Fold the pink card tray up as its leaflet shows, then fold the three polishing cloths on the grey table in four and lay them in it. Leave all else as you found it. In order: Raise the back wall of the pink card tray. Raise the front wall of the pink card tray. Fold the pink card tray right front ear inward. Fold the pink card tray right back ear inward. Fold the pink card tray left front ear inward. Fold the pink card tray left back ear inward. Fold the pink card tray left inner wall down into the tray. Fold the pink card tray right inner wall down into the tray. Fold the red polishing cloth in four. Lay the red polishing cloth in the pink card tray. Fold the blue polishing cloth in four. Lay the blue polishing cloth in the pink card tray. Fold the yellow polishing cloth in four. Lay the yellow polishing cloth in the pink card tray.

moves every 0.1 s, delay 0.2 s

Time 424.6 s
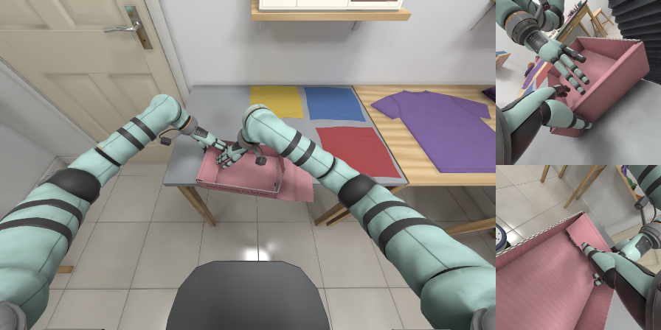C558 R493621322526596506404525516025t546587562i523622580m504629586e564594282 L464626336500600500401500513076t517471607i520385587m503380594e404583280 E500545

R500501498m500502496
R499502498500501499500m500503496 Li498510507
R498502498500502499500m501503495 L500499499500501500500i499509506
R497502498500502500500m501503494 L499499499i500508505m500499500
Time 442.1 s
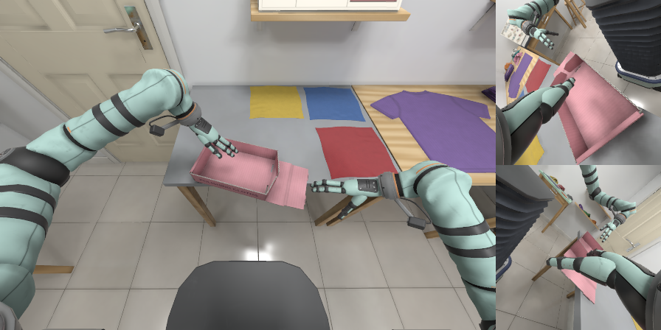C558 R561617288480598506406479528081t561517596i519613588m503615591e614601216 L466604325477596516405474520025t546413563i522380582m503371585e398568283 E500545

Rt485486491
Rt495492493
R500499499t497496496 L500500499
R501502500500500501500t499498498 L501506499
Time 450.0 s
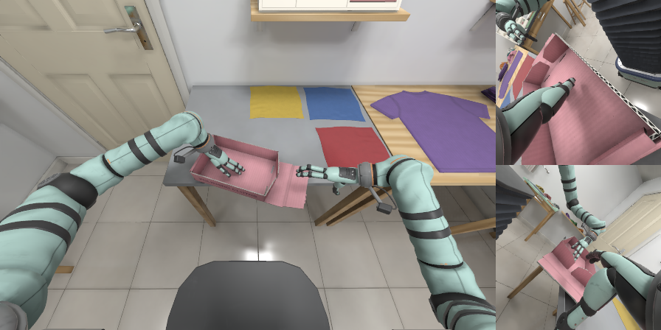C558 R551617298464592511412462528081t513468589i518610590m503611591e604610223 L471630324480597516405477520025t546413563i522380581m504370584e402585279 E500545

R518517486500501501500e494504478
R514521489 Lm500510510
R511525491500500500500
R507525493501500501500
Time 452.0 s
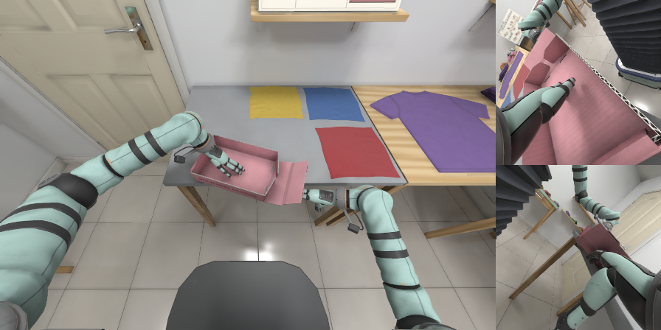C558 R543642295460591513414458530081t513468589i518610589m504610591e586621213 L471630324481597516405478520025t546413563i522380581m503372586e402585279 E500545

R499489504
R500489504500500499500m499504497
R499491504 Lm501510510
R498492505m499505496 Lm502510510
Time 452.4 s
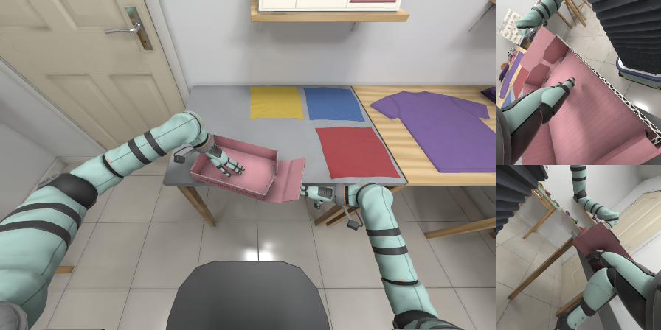C558 R542638296461591513414459530081t513468589i518610589m504607593e588621216 L471630324481597516405478520025t546413563i522380581m502372586e402585279 E500545

R498493505m499505497
R498493505 Lm502510509
R498493506m498504497 Lm502510510
R497492506499500499500 Lm503509509
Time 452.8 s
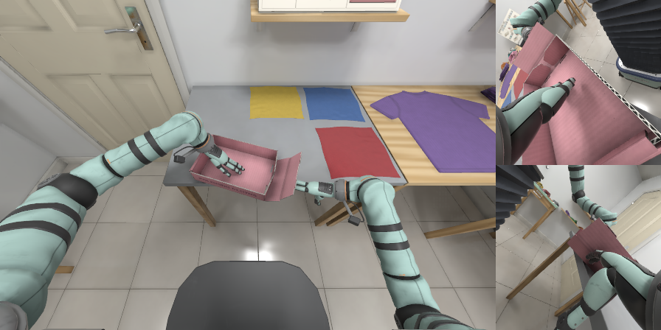C558 R542635298462591513413459529081t513468589i518610589m504610591e589620218 L471630324481597516404478520025t546413563i522380581m502372587e402585279 E500545

R496491506499501498500
R495491506499501497500m499503499 Lm503509508
R495492505
R495493505500500498500m499502500
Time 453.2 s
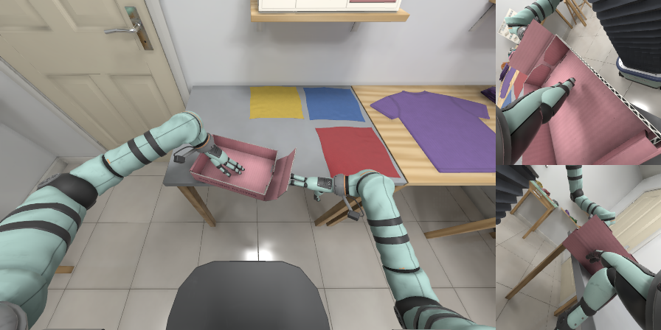C558 R541632301463592513413461530081t513468589i518610590m503612590e590619222 L471630324481597516404478520025t546413563i522380581m503372586e402585279 E500545

R496494504499500498500
R496495503499500498500m499501499 Lm503509509
R496496503m499501499
R497497502500500499500m499501499
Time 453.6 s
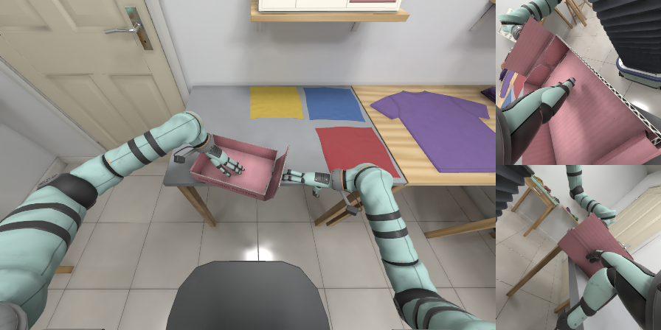C558 R539630303466593512412464531081t513468589i518610590m503612591e591618227 L471630324481597516404478519025t546413563i522380581m503372586e402585279 E500545

R498497501
hold
hold
Lm503509509
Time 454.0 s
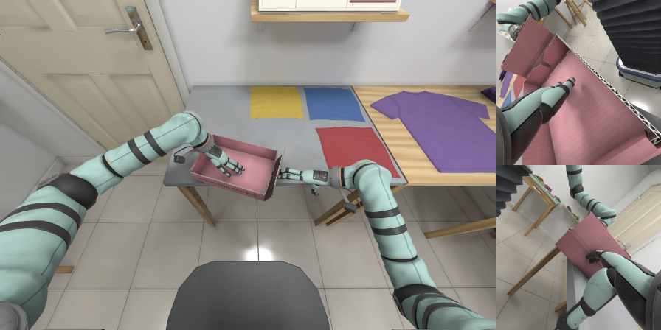C558 R538629304467594512411465530081t513468589i518610589m503611591e591618228 L471630324481597516404478519025t546413563i522380581m503371586e402585279 E500545

R500497499
R501495499 Lm504509509
R502493499499500499500e502499504
R502490499
R502486499500500499500m500502499
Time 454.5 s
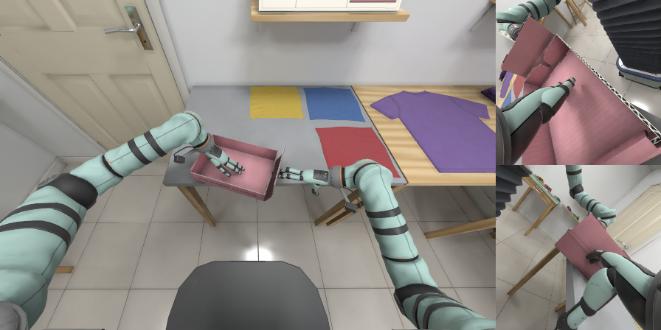C558 R539628304467594512411465531081t513468589i518610589m503610591e592618228 L471630324481597516404478519025t546413563i522380581m503371586e402585279 E500545

R502484499
R501485499500500499500m501502499
R499485499
R498485500499500499500
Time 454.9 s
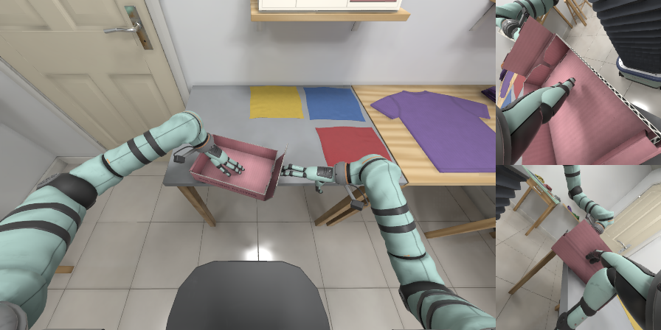C558 R540623303469594511411467531081t513468589i518610590m502611591e595616230 L471630324481597516404478519025t546413563i522380581m504371586e402585279 E500545

R496485501
R495488501499500499500
R493491502500500498500e498498511
R490494503500500498500e495500512
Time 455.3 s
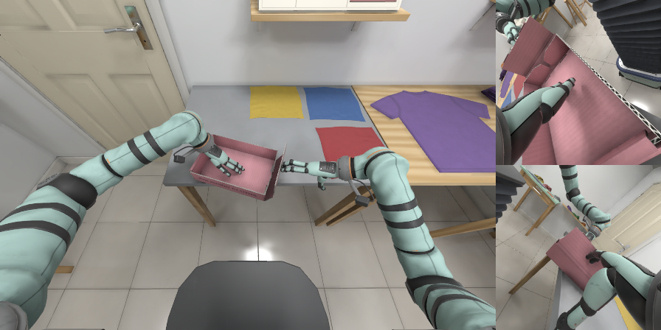C558 R539617303470595510410469531081t513468589i518610590m503611591e598613233 L471630324481597516404478519025t546413563i522380581m504371586e402585279 E500545

R487495504499500498500m500501500e494499514
R486496504499500498500
R487497504499500498500
R488500503499500497500
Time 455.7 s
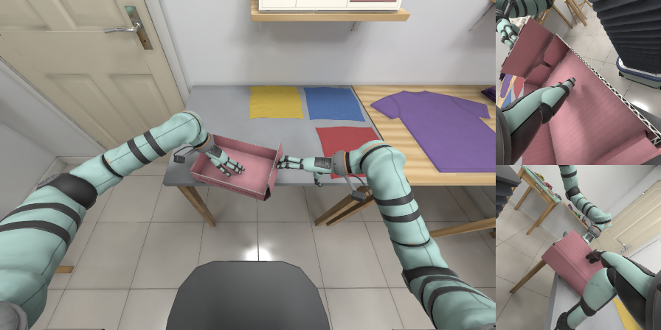C558 R535614305473596509409472532081t513468589i518610590m504611591e597613238 L471630324481597516404478519025t546413563i522380581m504371586e402585279 E500545

R488501503499499496500
R489502503499500496500
R491503503499500496500
R492504502499500495500m501500500
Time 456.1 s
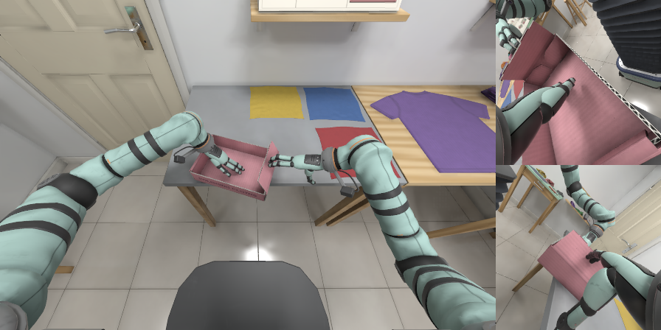C558 R530614307478597508408476532081t513468589i518610590m503612590e595612244 L471630324481597516404478519025t546413563i522380581m504371586e402585279 E500545

R493505502498500494500
R494505502498500494500 Lm503508508
R495504501498500495500m500499500
R497503500499500496500
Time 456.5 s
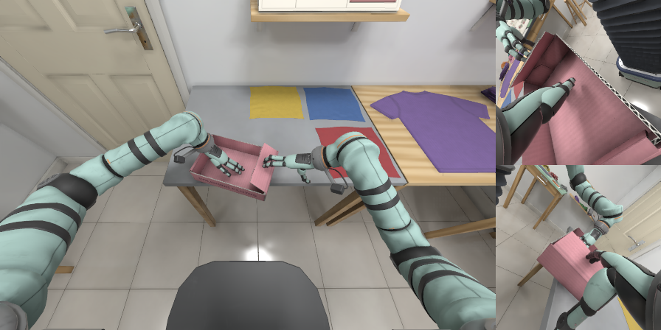C558 R527617308484599506407483532081t513468589i518610589m504611590e593611248 L471630324481597516404478519025t546413563i522380581m504371586e402585279 E500545

R499502500
R499501500
R499501500499500499500m500500501
hold
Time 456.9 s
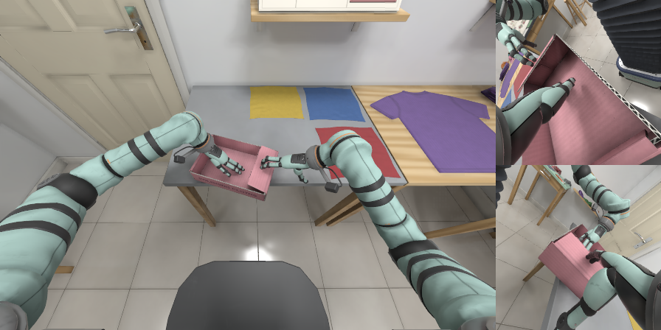C558 R526618308489599504406488533081t513468589i518610590m504611590e593610250 L471630324481597516404478519025t546413563i522380581m504371586e402585279 E500545

hold
hold
R498500500499499497500m500499501
R497501501498499493500
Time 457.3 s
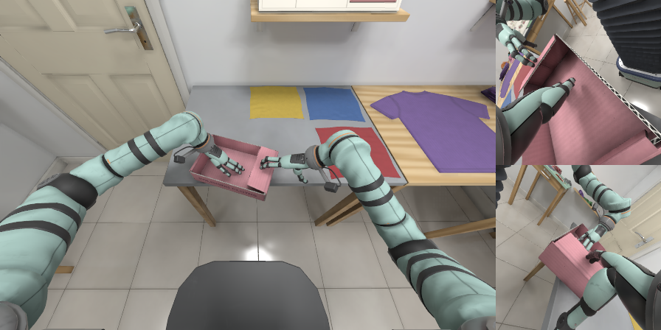C558 R526618308490599504406489533081t513468589i518610590m504611590e593610251 L471630324481597516404478519025t546413563i522380581m504371586e402585279 E500545

R497503501496500490500m500499501e497492517
R497504500496500488500
R499504500496500488500
R501504500497500490500
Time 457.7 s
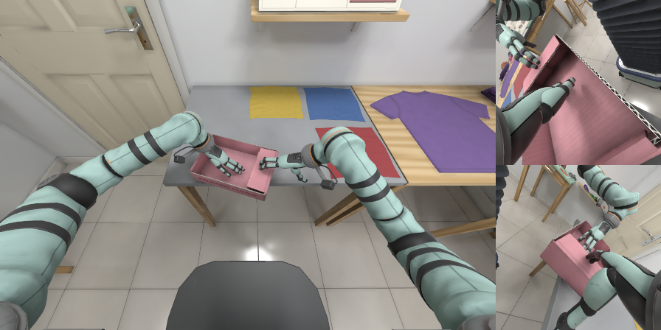C558 R525619308498600501405498532081t513468589i518610589m504611590e593608255 L471630324481597516404478519025t546413563i522380581m504371586e402585279 E500545

R502503499498500493500
R503502499498500495500
R502502499i500499501m499498502
hold
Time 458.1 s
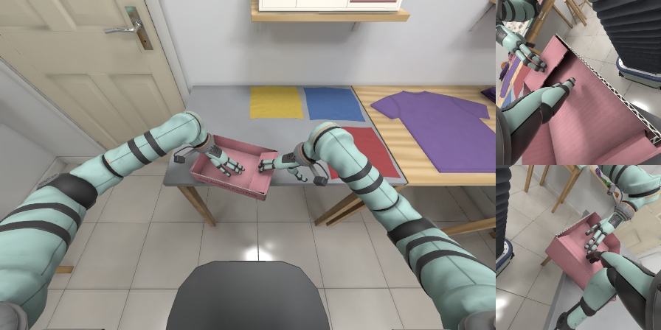C558 R526621308512599496406513532081t513468589i518611589m504612590e593603261 L471630324481597516404478519025t546413563i522380581m504371585e402585279 E500545

Ri500498502m499497503
Lm503509509
Rt500503503i500495504m500495504
Rt500508507i500490507m500490507
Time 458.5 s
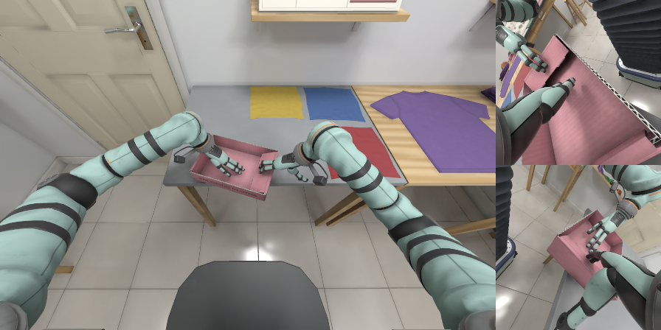C558 R526621308514599495406515532081t513468589i518611589m503612590e593603261 L471630324481597516404478519025t546413563i522380581m504371585e402585279 E500545

R500501500t500512509i500486510m500486510
R499501500500501500500i500486510m500486509
R499500501501501502500t500506504i500500499m500500499
R499500501501500502500t500503502
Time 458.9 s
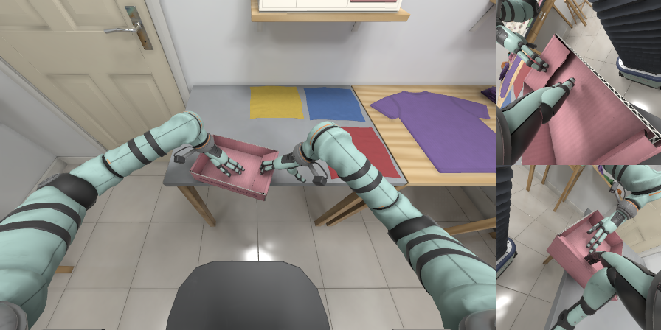C558 R526621308514599495406515532081t513475595i518605594m503607595e593603261 L471630324481597516404478519025t546413563i522380581m504371585e402585279 E500545

R498500500501500502500t500503502i500504496
R497501500501500502500t500504503
R497501501501500502500t500506503
R497500501500500503500t500507503
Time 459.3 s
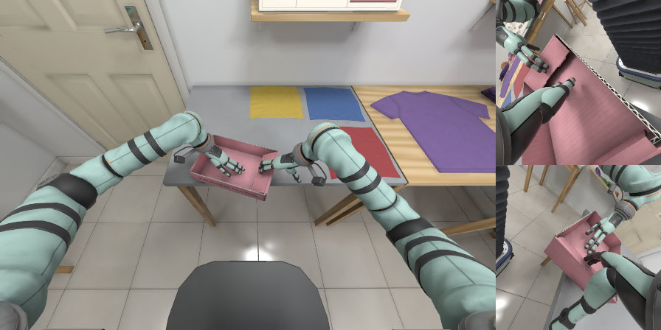C558 R525622309511599497406511533081t513482599i518605593m503607594e592604260 L471630324481597516404478519025t546413563i522380581m504371585e402585279 E500545

R497500500500500503500t500510503
R497500500501500502500t500506502m500499500
R497500501501500502500t500511503i500494503m500496502
R497500501501500502500t500525503i499486507m500491504
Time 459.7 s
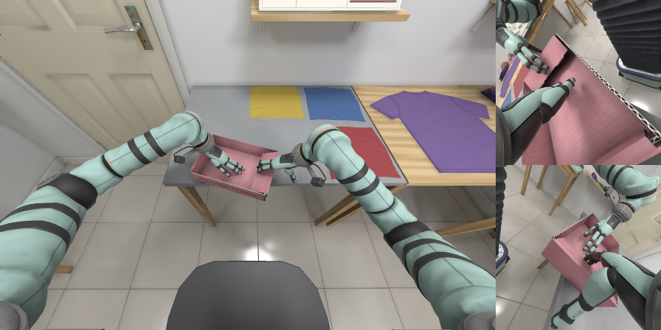C558 R523622309506600497406507533081t513490603i518606593m503607594e591606259 L471630324481597516404478519025t546413563i522380581m504371585e402585278 E500545

R498500501501500502500t501541498i499477508m500486504
R498500500501500502500t502540495i499477507m500487503
R498500500501500502500t502526495i500481505m500492502
R499500500501500502500t500504500i500490503m500498501
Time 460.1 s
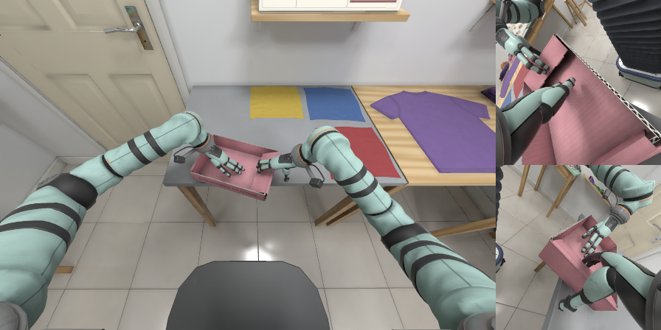C558 R522622310503600499406503533070t512515607i517596598m503599597e590607258 L471630324481597516404478519025t546413563i522380581m504371585e402585279 E500545

R500500500t499460502i501508499m500504502
Rt499460502i501492505m500489506
Ri501489505
Ri501484505m500488504
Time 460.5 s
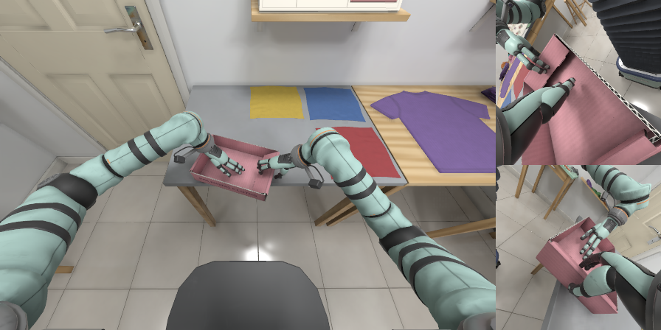C558 R521622310500600500405500533050t513528605i517588601m503593599e589608257 L471630324481597516404478519025t546413563i522380581m504371585e402585278 E500545

Ri500487503m500492502 Lm503510510
Ri500489502m500493501
R502500499 Lm503510510
Re497503499
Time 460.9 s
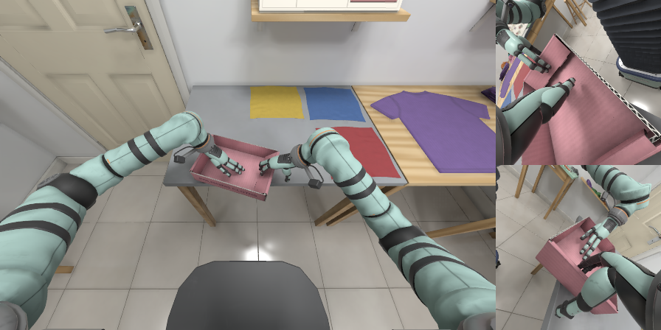C558 R520623310500600500405500533070t513499605i518581606m503582605e589608257 L471630324481597516404478519025t546413563i522380581m504371585e402585278 E500545

hold
Lm502511511
Ri499494500
Rt500503500i499502500m500499500 Lm502512511
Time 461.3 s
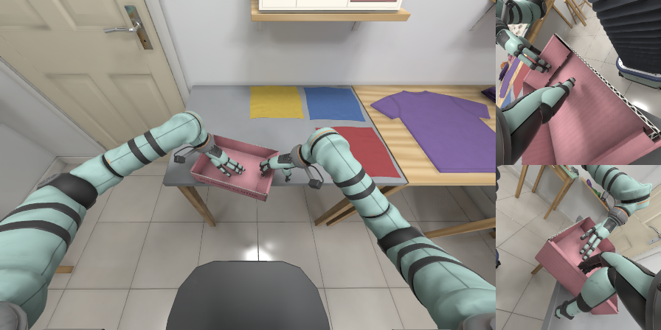C558 R520623310500600500405500533068t513498605i518579606m503579606e588609256 L471630324480597516404478519025t546413563i522380581m504370585e402585279 E500545

Rt500504500i499504499m500500499
Ri500504499
Rt500503500m500499500 Lm502512511
R500500500t500503500i500501500m500499501 Lm502512512
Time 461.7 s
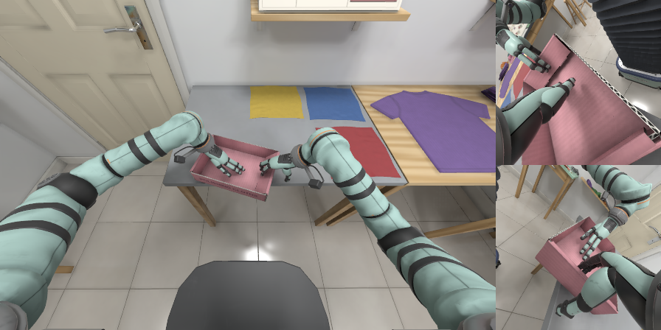C558 R521622310500600500405500533068t513501605i518582606m503581605e588609257 L471630324480597516405478520025t546413563i522380581m504371585e402585279 E500545

Rt500503500
Rt500503499m500499500
Rt499503500m500499500
Rt499504500
Rt500505500
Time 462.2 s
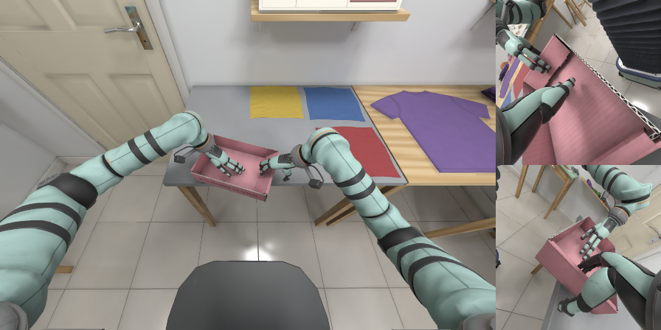C558 R521623310500600500405500533065t513506604i518584605m504582605e588609257 L471630324480597516405478520025t546413563i522380581m504371585e402585279 E500545

Rt500504500 Lm502513512
Rt500504500
Rt500504500
hold
hold
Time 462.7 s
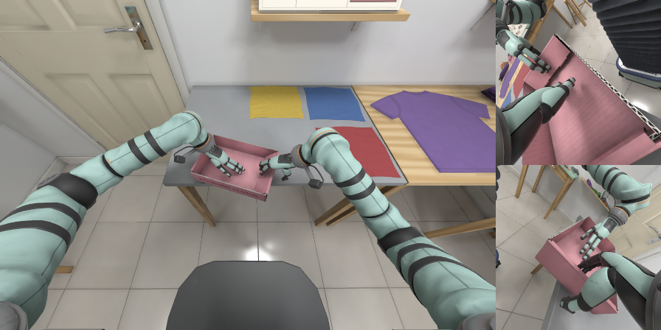C558 R520623310500600500405500533060t513511605i518584605m504583605e588609257 L471630324481597516405478520025t546413563i522380581m504371585e402585279 E500545

Rt500502500
Rt500502500
Rt500502500
Rt500502500
Rt500502500
hold
Rt500502500
hold
Rt500502500 Lm501513512
hold
Rt499502500
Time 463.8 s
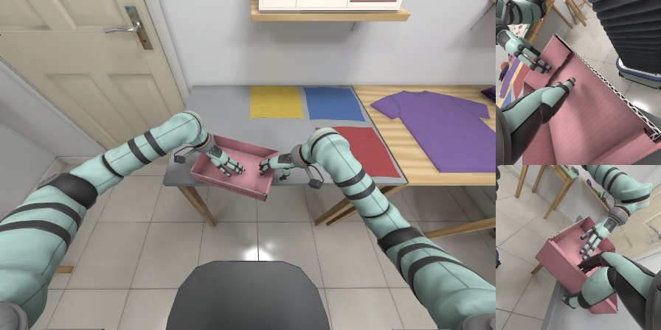C558 R520623310500600500405500533053t513518605i518584605m504583605e588609257 L471630324481597516405478520025t546413563i522380581m504371586e402585279 E500545

hold
Rt500502500 Lm502513512
Rt500502500
Rt500502500
Rt500502500
Rt500502500
Rt500502500
Rt500502500
Rt500502500
Rt500502500
Rt500502500
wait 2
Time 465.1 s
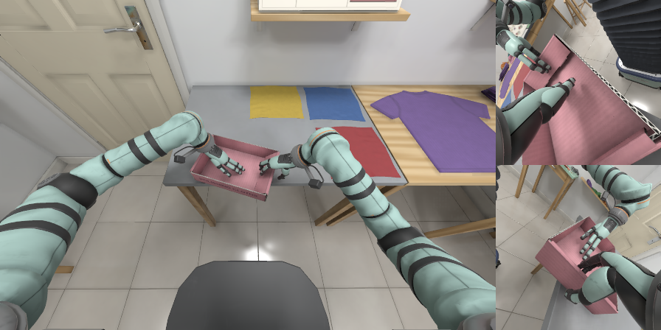C558 R520623310500600500405500533046t513525605i518584605m504583605e588609257 L471630324481597516405478520025t546413563i522380581m504371586e402585279 E500545

Rt500498499i500498500
Rt500503498i500495501m500496500
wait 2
Rt500501500
Rm500498501
hold
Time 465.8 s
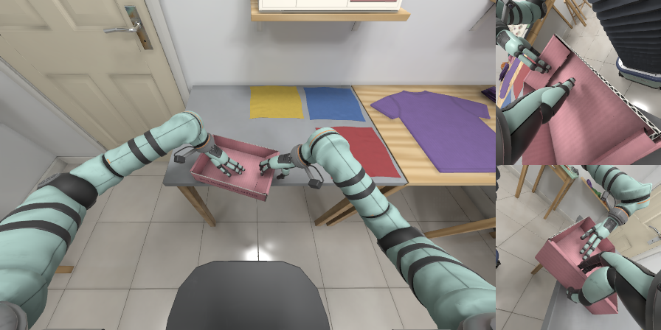C558 R520623310500600500405500533041t513528603i518582606m504581605e588609257 L471630324481597516405478520025t546413563i522380581m504371585e402585279 E500545

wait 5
R500501500
hold
R500502501
R500502501
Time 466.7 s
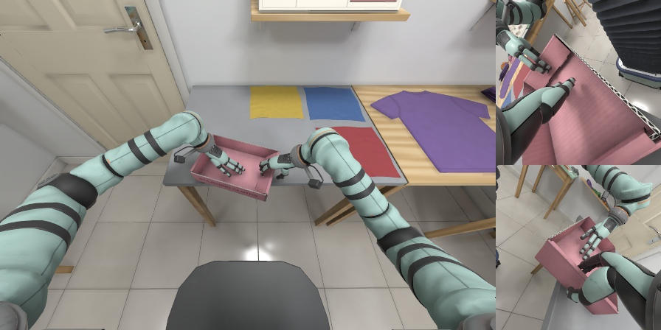C558 R520623310500600500405500533041t513528603i518582606m504581605e588609257 L471630324481597516405478520025t546413563i522380581m504371586e402585279 E500545

R500502501
R499502501
R499502501
hold
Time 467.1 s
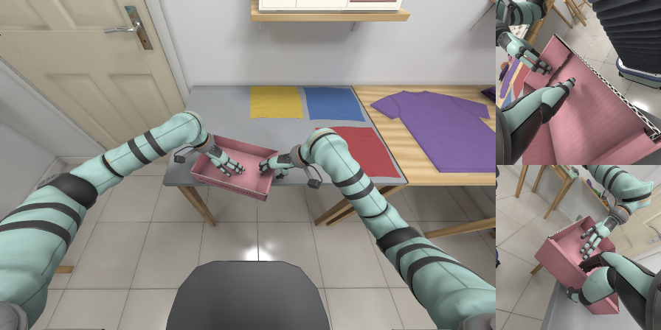C558 R520624311500600500405500532041t513528603i518581606m504581605e588609257 L471630324481597516405478520025t546413563i522380581m504371586e402585279 E500545

R499502500
R499502500
R499502501
hold
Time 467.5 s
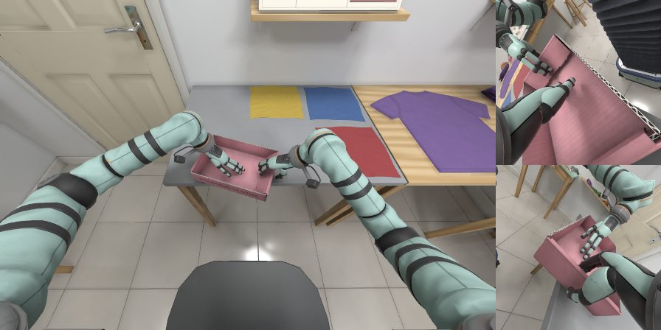C558 R519624311500600500405500533040t513528603i518581606m504581605e587610257 L471630324481597516405478520025t546413563i522380581m504371586e402585279 E500545

R499501500 Lm503513512
R498501500
R498501500
R499501500
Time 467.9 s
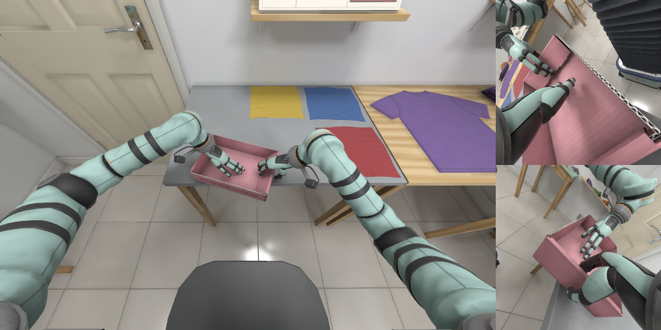C558 R519625311500600500405500533040t513528603i518581606m504580605e586610257 L471630324481597516405478520025t546413563i522380581m504371586e402585279 E500545

Lm502513512
R499500500
hold
hold
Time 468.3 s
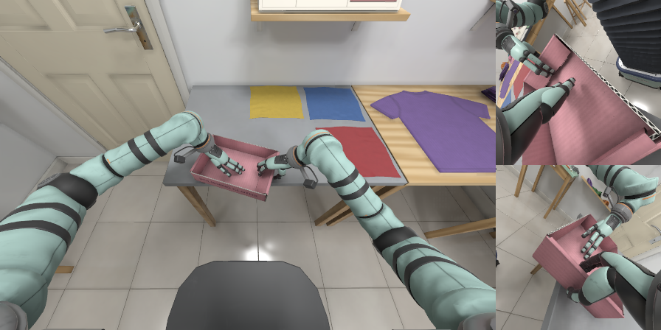C558 R518626311500600500405500533040t513528603i518581606m504580605e586610257 L471630324481597516404478520025t546413563i522380581m504371586e402585279 E500545

hold
hold
hold
hold
hold
hold
hold
hold
hold
hold
hold
Lm501513512
hold
hold
hold
hold
hold
hold
Lm502513512
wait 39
Lm503514512
hold
hold
hold
Lm502514513
hold
hold
Lm502514513
hold
hold
hold
Lm502513512
hold
hold
Ri500497499m500495500
Ri500491500m500486500
Rm500487500
Rm500490500
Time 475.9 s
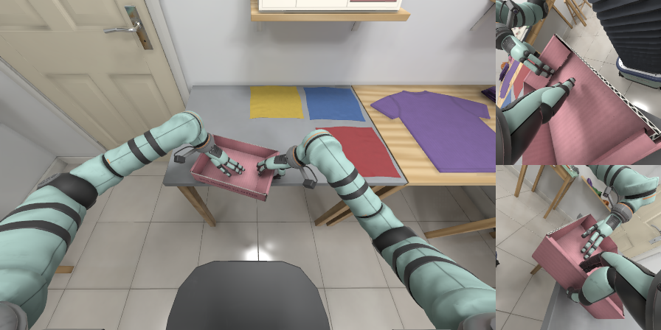C558 R518626311500600500405500533039t513528603i518580606m504580605e586610257 L471630324481597516404478520025t546413563i522380581m504371586e402585279 E500545

Ri500496500
Ri500496499
Ri500496499m500495499
Ri500496499
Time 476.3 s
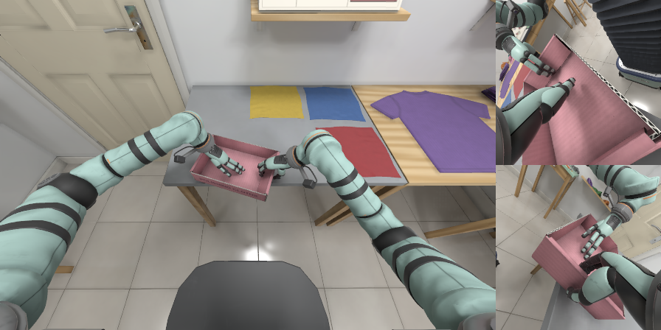C558 R518626311500600500405500533032t513528603i518573606m504572606e586610257 L471630324481597516404478520025t546413563i522380581m504371586e402585279 E500545

Ri500497500
Ri500498500 Lm501513512
hold
hold
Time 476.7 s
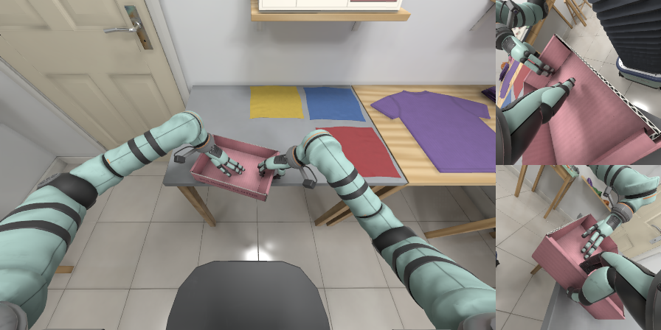C558 R518626311500600500405500533029t513528603i518570605m504570606e586610257 L471630324481597516405478520025t546413563i522380581m503371586e402585279 E500545

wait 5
Ri500499500m500496500
hold
hold
Ri500498500m500496499 Lm502513512
Ri500497499
Rt499498501i500499500m500499499
hold
Ri500500501
R500500499t500500501m500499500
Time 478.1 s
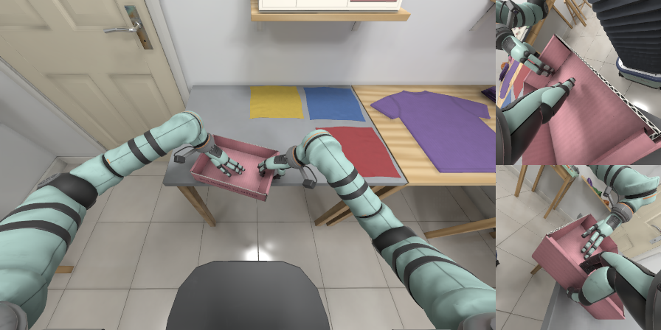C558 R518626311500600500405500533029t513528603i518569605m504570605e586610257 L471630324481597516405478520025t546413563i522380581m504371586e402585279 E500545

R500501500m500499500
R500501500t500502500i500500499m500499500
Rt500503500i500500499m500499500
Rt500504500i500501500m500499500
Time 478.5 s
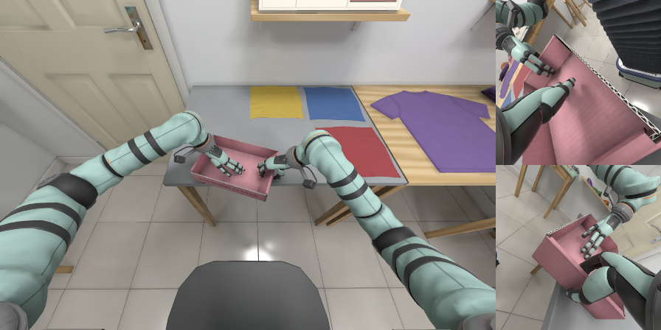C558 R518626311500600500405500533032t513526605i518571606m504571605e586610257 L471630324481597516405478520025t546413563i522380581m504371586e402585279 E500545

R500500500i500500501m500499500
Rt500503500m500499500
Rt500500499
Rt502515494i500488499m500494499
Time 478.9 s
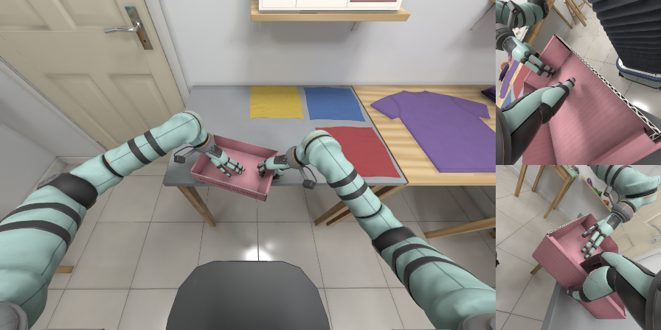C558 R518626312500600500405500533029t513530605i518572605m504571605e585610257 L471630324481597516405478520025t546413563i522380581m504371586e402585279 E500545

Rt504530484i499477496m500488498
Rt506537475i499470492m500484496
Rt505534477i499476493m500488497
Rt506535477i500474493m500487497
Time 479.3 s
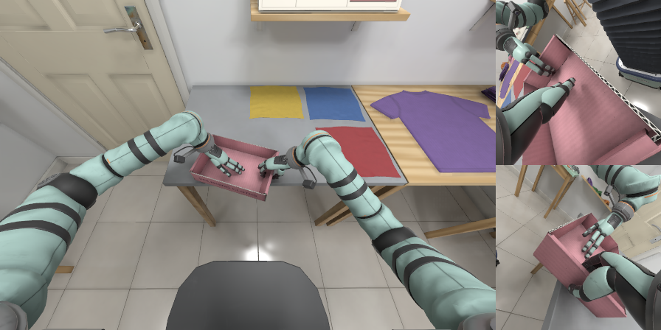C558 R518627312500600500405500533019t513534603i518565605m504566604e585610256 L471630324481597516405478520025t546413563i522380581m504372586e402585279 E500545

hold
Ri499477493
Rt505534476i498478492m500489497 Lm502511510
Rt504531479i499480492
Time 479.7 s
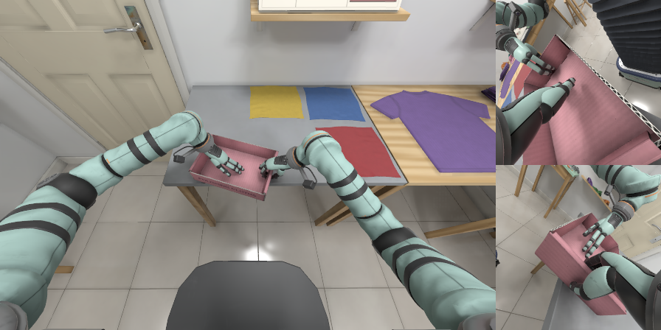C558 R519627312500600500405500533005t514540601i519557604m504559603e586611256 L471630324481597516404478520024t546413563i522380581m504373588e402585279 E500545

Lm503509508
Rt505532478m501491497 Lm503508508
Rt505532477i498480492 Lm503508507
Lm503507507
L499504499
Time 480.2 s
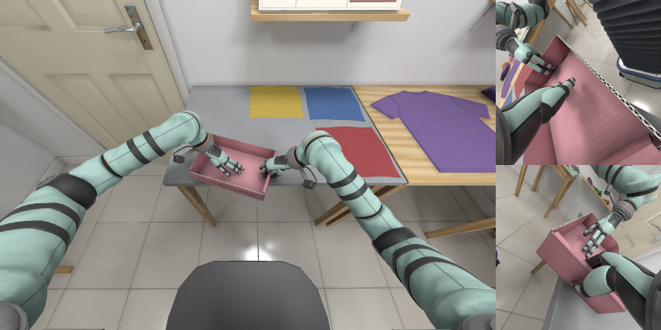C558 R519627312501600500406500533003t514541602i519557604m504558603e586611256 L471630324481597516404478519024t546413563i522380581m504373588e402585279 E500545

L499502500500501505500m503507506
L499499500500502505500
L499495500
L498490500500503504500
R499498499t504530479i499478491m500489496 L497483500m502504503
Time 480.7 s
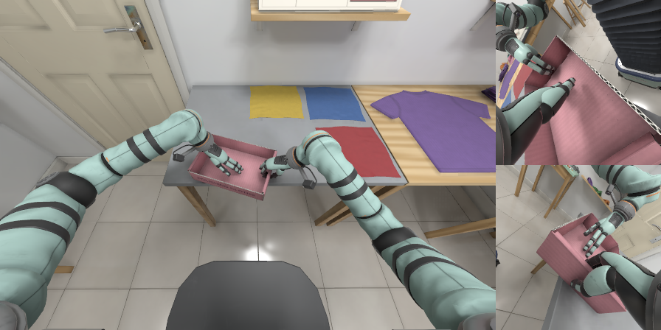C558 R518627311500600500405500533003t514542602i518558604m504558604e586610256 L471629324480597516405477521023t546413563i522380581m504375590e402584279 E500545

L497474500m500498499
L495468500500501501500m498494495
L494463500m498493494
R501499500 L494464500500500500500m498495495
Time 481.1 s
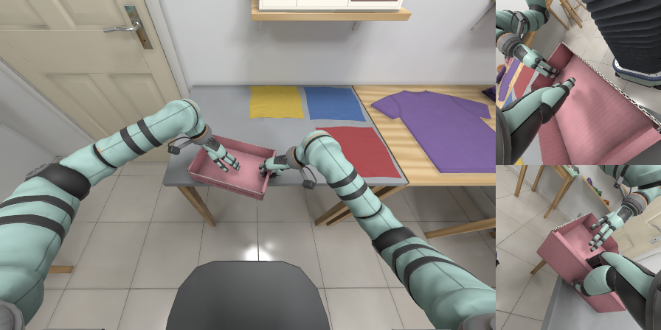C558 R518626311500600500405500533003t513543602i518558605m504559604e586610256 L470620324478596516406475523022t546413563i522380581m506378592e401579281 E500545

R502499501500499500500 L495471500500498500500
R505499503 L497480500500494499500m499499498
R508498506500498500500 L498487500500490497500
R511498510500497500500 L498490499500487496500
